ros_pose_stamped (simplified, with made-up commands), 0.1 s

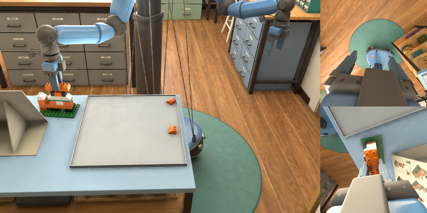R 93 -682 996, 0 0 -100, 69 -73 0, 30. L 551 217 1046, 0 0 -100, 0 -100 0, 94. Base. Camera 1158 -1092 1698, -58 55 -60, 67 74 2
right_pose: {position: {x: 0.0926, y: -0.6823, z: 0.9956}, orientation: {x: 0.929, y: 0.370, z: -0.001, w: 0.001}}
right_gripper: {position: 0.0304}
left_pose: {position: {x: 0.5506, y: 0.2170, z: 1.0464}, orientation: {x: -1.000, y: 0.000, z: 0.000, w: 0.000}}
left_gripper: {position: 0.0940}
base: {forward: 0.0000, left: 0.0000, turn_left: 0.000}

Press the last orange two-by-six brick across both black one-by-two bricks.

right_pose: {position: {x: 0.0927, y: -0.6821, z: 0.9892}, orientation: {x: 0.929, y: 0.370, z: -0.002, w: 0.001}}
right_gripper: {position: 0.0205}
left_pose: {position: {x: 0.5505, y: 0.2172, z: 1.0464}, orientation: {x: -1.000, y: 0.000, z: 0.000, w: 0.000}}
base: {forward: 0.0000, left: 0.0001, turn_left: 0.000}
